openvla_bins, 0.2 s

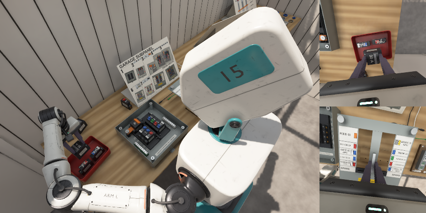R 255 -126 1040, 1 60 80, 69 -58 43, 12. L -400 192 869, 2 60 80, -56 67 -49, 47. Base. Camera 946, -1 -60 -80

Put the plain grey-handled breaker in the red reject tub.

128 128 128 128 128 128 0 128 132 135 128 128 128 74 128 128 128
